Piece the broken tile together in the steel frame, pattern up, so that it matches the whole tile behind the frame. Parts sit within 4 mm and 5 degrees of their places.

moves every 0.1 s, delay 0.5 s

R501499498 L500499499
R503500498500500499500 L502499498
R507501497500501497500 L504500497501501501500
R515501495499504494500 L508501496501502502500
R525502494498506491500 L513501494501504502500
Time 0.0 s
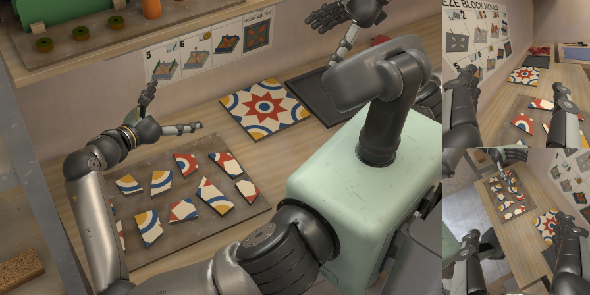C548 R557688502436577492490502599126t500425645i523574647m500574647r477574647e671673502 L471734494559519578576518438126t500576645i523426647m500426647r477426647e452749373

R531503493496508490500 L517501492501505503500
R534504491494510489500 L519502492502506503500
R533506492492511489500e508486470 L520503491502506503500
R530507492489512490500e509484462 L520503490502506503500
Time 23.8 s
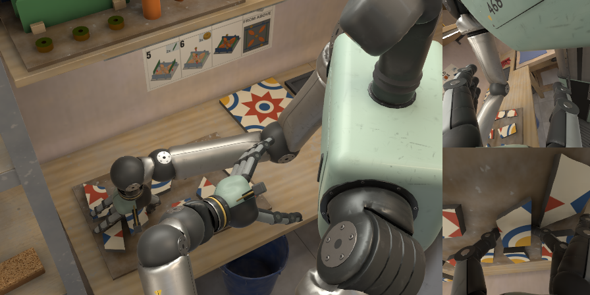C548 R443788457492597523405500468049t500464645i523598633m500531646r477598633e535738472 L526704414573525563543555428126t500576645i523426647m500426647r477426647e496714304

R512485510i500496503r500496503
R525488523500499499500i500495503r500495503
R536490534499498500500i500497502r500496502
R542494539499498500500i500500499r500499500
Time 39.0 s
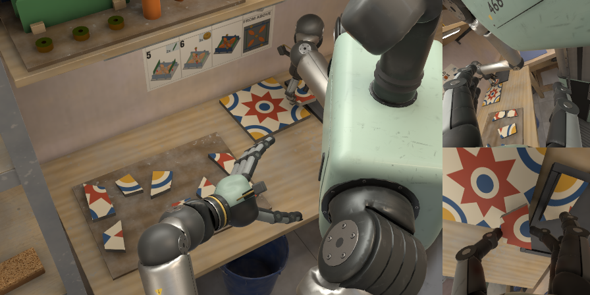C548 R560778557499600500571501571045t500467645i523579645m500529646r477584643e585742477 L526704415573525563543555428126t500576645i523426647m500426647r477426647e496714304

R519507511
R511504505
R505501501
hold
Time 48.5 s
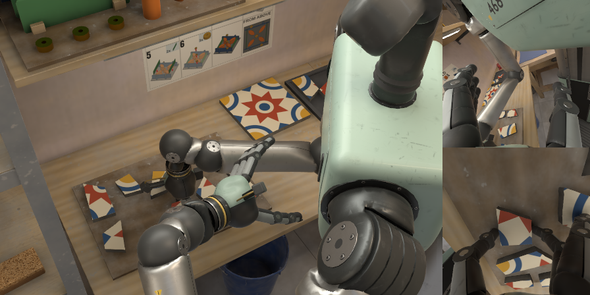C548 R474788462500600500464500593055t500461645i523599632m500534647r477603629e563745467 L526704414573525563543555428126t500576645i523426647m500426647r477426647e496714304

R501486500i500493504r500493505
R501482500i500493504m500486497r500493505
R503482502500502500500i500493504r500493504
R507484506500505500500i500493504r500493504
R518486514500508500500i500493504r500494504
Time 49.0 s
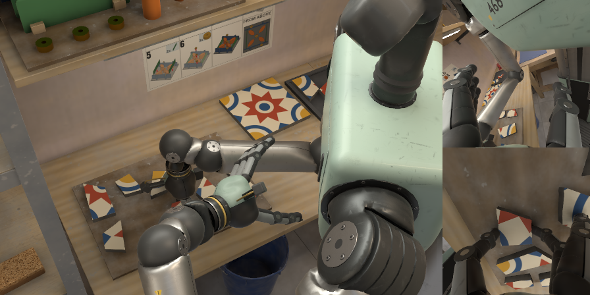C548 R474788462500600500464500593053t500463645i523595636m500533647r477597634e563745467 L526704414573525563543555428126t500576645i523426647m500426647r477426647e496714304

R532489525500511500500i500493503r500493503
R541493532500514500500
R545497534500517500500r500498501
R546499535500518500500r500497501
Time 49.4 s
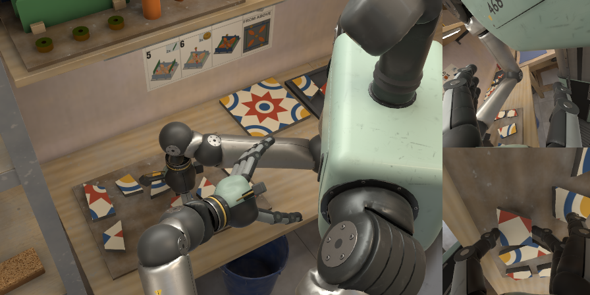C548 R474780462500600500466500594052t500463645i523586641m500533647r477588640e563745470 L526704414573525563543555428126t500576645i523426647m500426647r477426647e496714304

R545499535500518500500
R544498535500518499500
R544499536500518499500
R544499536501518500500
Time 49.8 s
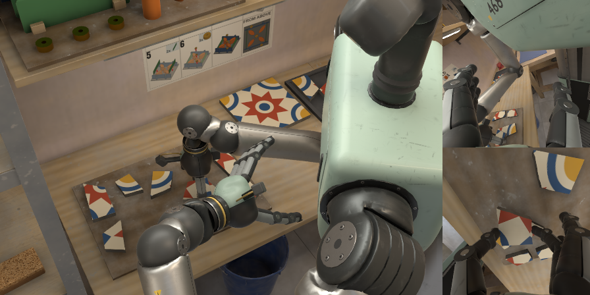C548 R489777474499600500484500599052t500463645i523578645m500533647r477580644e578744473 L526704414573525563543555428126t500576645i523426647m500426647r477426647e496714304

R545499536501518500500
R544499536501518500500
R544499536501518500500
R544499537500518500500
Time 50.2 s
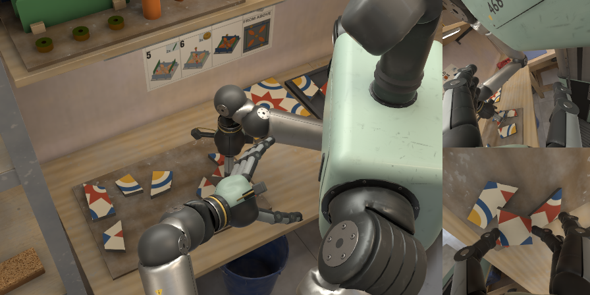C548 R509777490500600499512501599052t500463645i523578645m500533647r477577645e595740470 L526704415573525563543555428126t500576645i523426647m500426647r477426647e496714304

R544500537500518499500
R544500537501518499500
R544500538501518500500
R544499537500518500500
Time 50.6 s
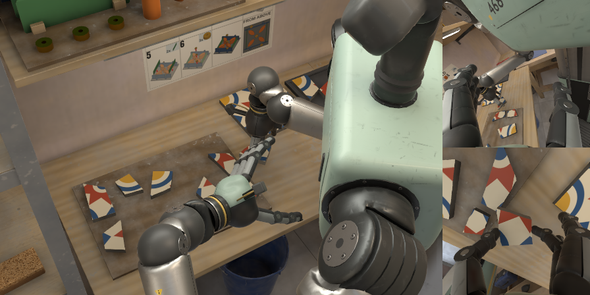C548 R529777506499600500539501592052t500463645i523578645m500533647r477577645e603738461 L526704415573525563543555428126t500576645i523426647m500426647r477426647e496714304

R544499537500518499500
R545499539501518499500e489504512
R546499539501516499500e480507511
R545502537501512500500e479507515
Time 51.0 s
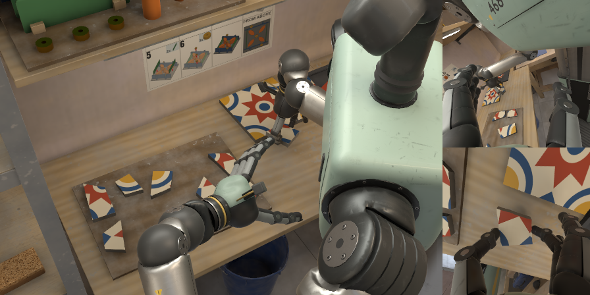C548 R549777522499600500563501578052t500463645i523578645m500533647r477577645e601738457 L526704415573525563543555428126t500576645i523426647m500426647r477426647e496714304

R546506537501508500500e485504523
R542509534501504499500e489502525
R535513529
R526512520500500499500
